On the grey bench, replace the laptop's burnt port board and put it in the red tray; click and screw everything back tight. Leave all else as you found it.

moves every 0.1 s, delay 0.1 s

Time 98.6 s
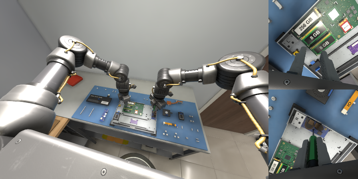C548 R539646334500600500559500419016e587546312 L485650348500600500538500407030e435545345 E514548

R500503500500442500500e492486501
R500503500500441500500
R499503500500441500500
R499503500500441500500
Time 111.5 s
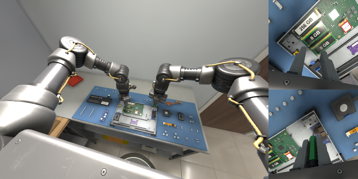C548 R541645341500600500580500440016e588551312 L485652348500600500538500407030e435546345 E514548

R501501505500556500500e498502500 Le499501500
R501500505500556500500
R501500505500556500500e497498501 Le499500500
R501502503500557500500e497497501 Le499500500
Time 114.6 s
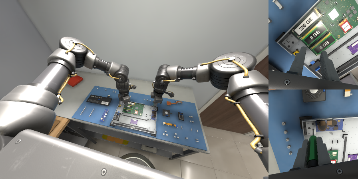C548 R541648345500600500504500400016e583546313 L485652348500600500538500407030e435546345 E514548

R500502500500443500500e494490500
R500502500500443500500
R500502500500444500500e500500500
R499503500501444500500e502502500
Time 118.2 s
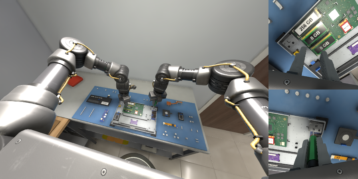C548 R541647345499600500600501508016e586554312 L485652348500600500538500407030e435547344 E514548

R500500500500558500500e499498501
R500501499500557500500e500499500
R500498501500558500500e500499500
R500500499499558500500e499500501
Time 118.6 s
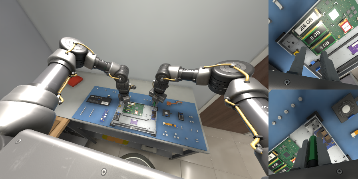C548 R541647345500600500573501432016e586553312 L485652348501600500538500407030e435546344 E514548

R500499499500558500500e500499501
R500500499500557500500e500498501
R500500500500558500500
R500500500500558500500e500501501
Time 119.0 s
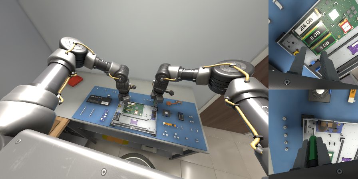C548 R541647345500600500499500400016e586553312 L485652348500600500538500407030e435546344 E514548

R500500499500553500500e500499501
R500500500500534500500e499497501
R500502500
R500503500e498498501
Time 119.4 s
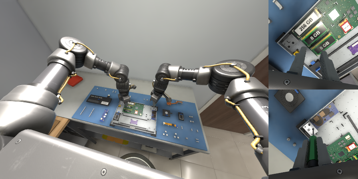C548 R541646345500600500434500425016e586553312 L485652348500600500538500407030e435546344 E514548

R500503499e499499501
Re499498500
hold
R500501500
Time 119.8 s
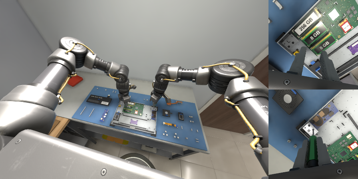C548 R541648345500600500433500426016e585552312 L485652348500600500538500407030e435546345 E514548

hold
hold
R500502500500493500500
R500502500500483500500
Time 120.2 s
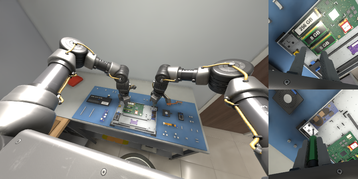C548 R541648345500600500436500423016e585552312 L485652348500600500538500407030e435547345 E514548

R500502500500466500500
R500503500500451500500
R500503500500443500500
R500503500500441500500e491484501
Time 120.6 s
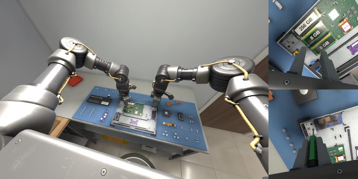C548 R541648345500600500481500402016e584550313 L485652348500600500538500407030e435547345 E514548

R500503500500441500500
R500502500500442500500
R500502500500441500500
R500502500500442500500e497497500
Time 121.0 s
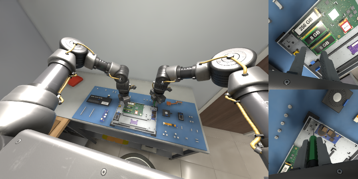C548 R541648345500600500560500420016e581544313 L485652348500600500538500407030e435547345 E514548

R500503500500442500500e501503500
R500503500500442500500e502503500
R500502500500441500500e501501500
R500502500500441500500e501501500
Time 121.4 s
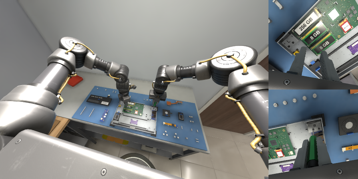C548 R541648345500600500600500490016e580542313 L485652348500600500538500407030e435546345 E514548

R499502500500441500500e501501500
R499502500500442500500
R499502500500442501500e500500500
R500503500500442501500e503504500
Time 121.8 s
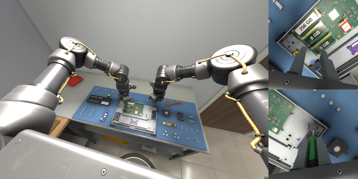C548 R541648345500600500574500568016e579541313 L485652348500600500538500407030e435546345 E514548

R500502500500442501500e502503500
R500502500500442501500e501501500
R500502500500442500500e502503500
R499502500500442500500
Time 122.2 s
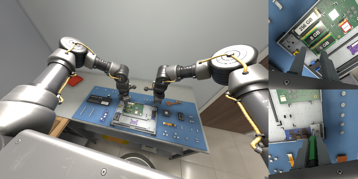C548 R541647345500600500489500599016e580542313 L485652348500600500538500407030e435546345 E514548

R500502500500442500500e496495500
R500503500500445500500
R500503500500464500500
R500503500500486500500
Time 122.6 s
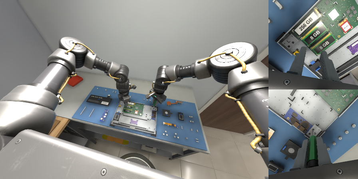C548 R541648345500600500430500571016e578540313 L485652348500600500538500407030e435546345 E514548

hold
hold
R500499500500507501500
R499496500500517501500
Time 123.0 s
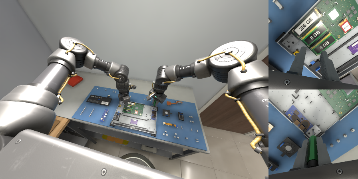C548 R541648345500600500427500568016e578539313 L485652348500600500538500407030e435546345 E514548

R499496500500534500500
R500498500500549500500
R500500500500555500500
R500500500500557500500
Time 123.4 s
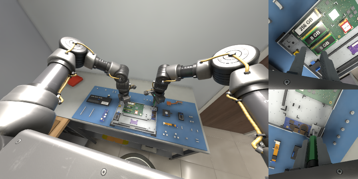C548 R541646345500600500483500599016e582543312 L485652348500600500538500407030e435546345 E514548

R500500500500558500500
R500500500500558500500
R500499500500558500500
R500500500500558500500
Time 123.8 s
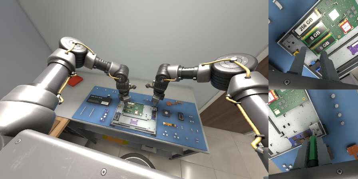C548 R541646345499600500553500585016e584548312 L485652348500600500538500407030e435546344 E514548

R500500500500557500500
R501500500499557500500e502507501
R501500500499558500500e500501500
R500499500500558499500e498499501
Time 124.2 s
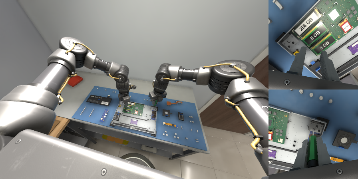C548 R541647345499600500598501519016e586553312 L485652348500600500538500407030e435547344 E514548

R499500499500558499500e499501501
R500500500500557500500e500499501
R501500500500557500500e501502501
R501499500500558500500e500497501
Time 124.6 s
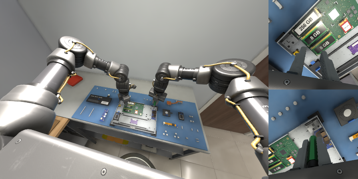C548 R541646345500600500580500440016e586553312 L485651348500600500538500407030e435547344 E514548

R500501499500558500500e500500500
R500499500500557500500e500498500 Le499500500
R500500499500557500500e501501501
R500499500500557500500e500499501
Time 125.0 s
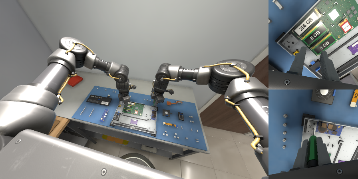C548 R541646345500600500499500400016e586552312 L485652348500600500538500407030e435546344 E514548

R500500499500558500500e500500501
R500500500500555500500e500501500
R500501500500534500500
R500502500500513500500
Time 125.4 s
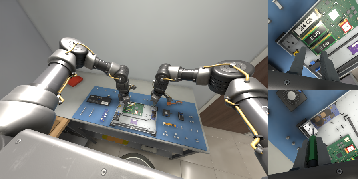C548 R541647345500600500434500424016e586553312 L485652348500600500538500407030e435547345 E514548

R500503499
R500503500
hold
hold
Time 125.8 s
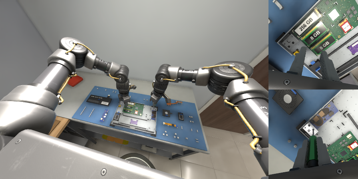C548 R541648345500600500433500426016e586554312 L485652348500600500538500407030e435547345 E514548

hold
hold
R500502500500492500500
R500502500500482500500
R500503500500466500500
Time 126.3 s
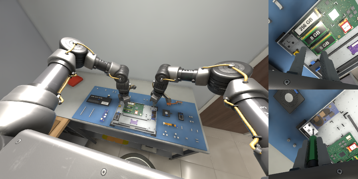C548 R541648345500600500439500421016e586554312 L485652348500600500538500407030e435547345 E514548

R500503500500451500500e496488502
R500503500500444500500
R500502500500442500500
R500502500500442500500e492485501
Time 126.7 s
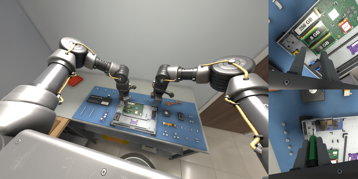C548 R541648345500600500512500401016e584548313 L485652348500600500538500407030e435547345 E514548

R500503500500442500500
R500503500500441500500
R500503500500441500500e494493500
R500503500500442500500e496496500
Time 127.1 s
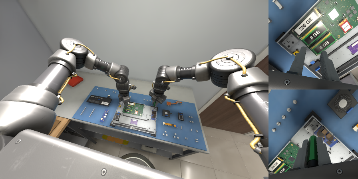C548 R541648345500600500575500434016e581544313 L485653348500600500538500407030e435547345 E514548

R500503500500441500500e498499500
R500503500500441500500e500500500
R500502500500442500500e501501500
R500503500500443500500e502501500
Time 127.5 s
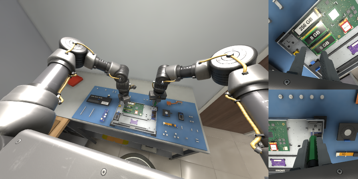C548 R541647345500600500599500512016e580542313 L485652348500600500538500407030e435546345 E514548

R500503500500442500500e502502500
R499503500500441500500e501501500
R499503500500441500500e501501500
R500503500500442501500e501502500
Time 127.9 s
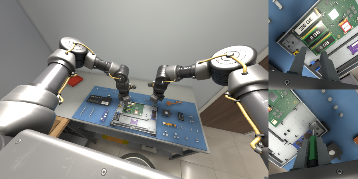C548 R541648345500600500558500581016e580542313 L485652348500600500538500407030e435547345 E514548

R500502500500442501500e500500500
R500502500500442500500e501501500
R499503500500442500500e501502500
R500503500500442500500e501501500
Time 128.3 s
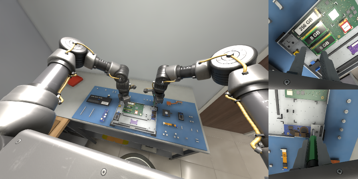C548 R541647345500600500479500598016e580542313 L485652348500600500538500407030e435546345 E514548

R500503500500446501500
R500503500500464500500
hold
R499503500500497500500
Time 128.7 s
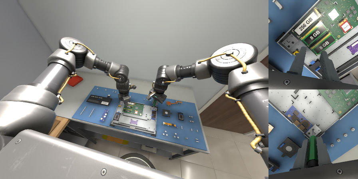C548 R541648345500600500426500567016e579540313 L485652348500600500538500407030e435547345 E514548

hold
hold
R500499500500508501500
R500496500500518501500
R499496500500534500500
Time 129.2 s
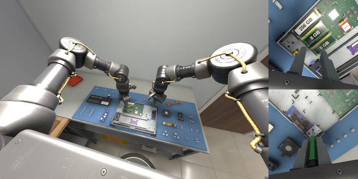C548 R541647345500600500429500570016e579540313 L485652348500600500538500407030e435547345 E514548

R499498500500548500500
R500499500500555500500
R500500500500557500500
R500500500500557500500
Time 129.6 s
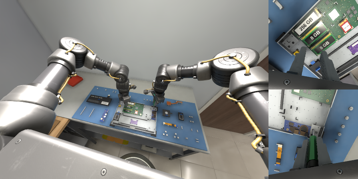C548 R541646345500600500483500599016e582544312 L485652348500600500538500407030e435546345 E514548

R500500500500558500500
R500500500500558500500
R500500500500557500500
R500500500500558500500e503509499
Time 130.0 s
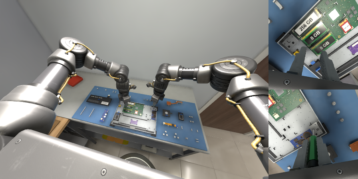C548 R541646345500600500561500579016e585550312 L485652348500600500538500407030e435546344 E514548

R500500500499557500500e500503501
R500500500499557500500e498497501
R500500499500558499500
R500499500500558499500e499501500
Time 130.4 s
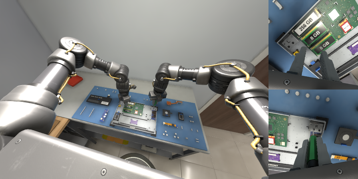C548 R541647345500600500600500498016e586553312 L485652348500600500538500407030e435547344 E514548

R501500499500558500500e502501499
R501499500500557500500e500495501
R501500500500557500500
R500500500500558500500e500499501
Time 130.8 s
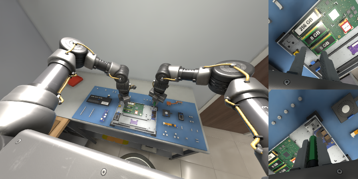C548 R541647345500600500573500432016e586553312 L485652348500600500538500407030e435547344 E514548

R500500499500558500500e500499501
R500499500500558500500e500498501
R500500499500558500500e500499500
R500500499500557500500e500500501
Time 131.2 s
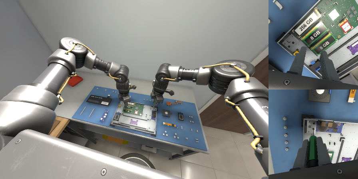C548 R541646345500600500499500400016e586553312 L485652348500600500538500407030e435547344 E514548

R499499500500554500500e499501501
R500502500499535500500e498501501
R500503500
R500503500500502500500
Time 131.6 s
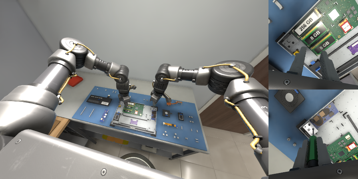C548 R541647345500600500434500425016e586553312 L485652348500600500538500407030e435547345 E514548

R500502500
hold
hold
R500502500500492500500e499496501
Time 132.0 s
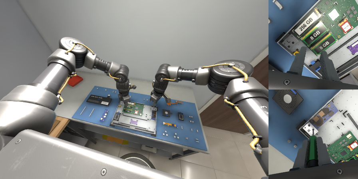C548 R541647345500600500433500426016e586553312 L485652348500600500538500407030e435547345 E514548

R500502500500482500500
R500503500500466500500
R500503500500451500500
R500503500500443500500e494486502
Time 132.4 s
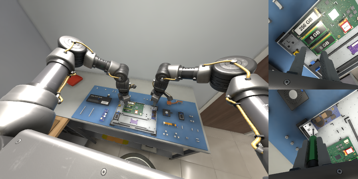C548 R541646345500600500453500412016e585549312 L485650348501600500538500407030e435545345 E514548

R500503500501442500500
R500503500500442500500
R500503500500442500500e492486500
R500503500500442500500e493490500
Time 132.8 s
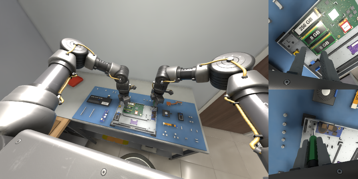C548 R541649345500600500533500406016e582546313 L485653348500600500538500407030e435548345 E514548

R500502500500442500500e496496500
R500502500500442500500e500500500
R500503500500442500500e501501500
R500503500500442500500e500499500
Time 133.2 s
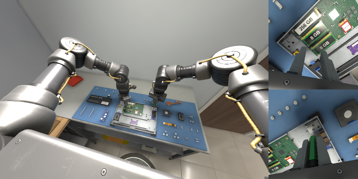C548 R541647345500600500592500461016e580542313 L485652348500600500538500407030e435547345 E514548

R500503500500442500500e501501500
R499502500500442500500e502502500
R499502500500442500500e500500500
R500502500500442501500e500501500
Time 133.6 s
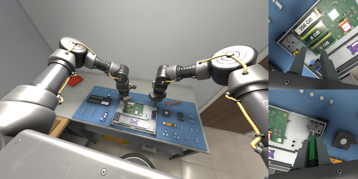C548 R541647345500600500591500541016e580542313 L485652348500600500538500407030e435547345 E514548

R500502500500442501500e502504500
R499502500500441500500e501501500
R499503500500442500500e501501500
R500502500500443500500e500499500
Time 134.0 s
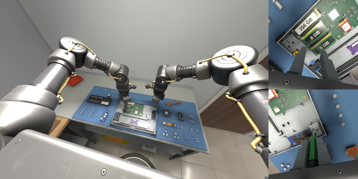C548 R541647345500600500520500598016e580541313 L485652348500600500538500407030e435546345 E514548

R500502500500443501500e501501500
R500502500500442500500
R500502500500446500500
R499502500500465500500
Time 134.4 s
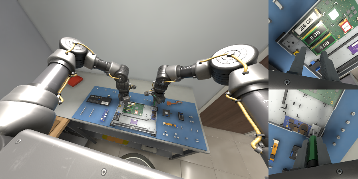C548 R541647345500600500450500587016e579540313 L485652348500600500538500407030e435547345 E514548

R499502500500485500500
hold
hold
R500499500500508501500
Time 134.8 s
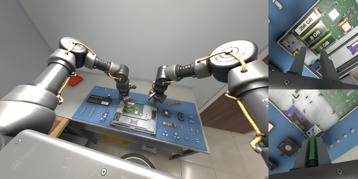C548 R541647345500600500426500567016e578538312 L485652348500600500538500407030e435547345 E514548

R500496500500518500500
R499496500500535500500
R499498500500549500500
R500500499500556500500
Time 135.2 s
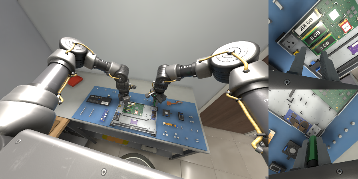C548 R541646345500600500446500584016e579539312 L485652348500600500538500407030e435546344 E514548

R500499500500558500500
R500500500500557500500
R500500500500557500500
R500500500500557500500
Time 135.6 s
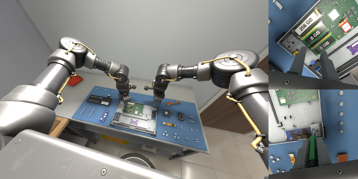C548 R541646345500600500524500597016e583546312 L485652348500600500538500407030e435546344 E514548

R500500500500558500500
R500500500500557500500
R501500500500557500500e504509500
R501500500500558500500e501501500
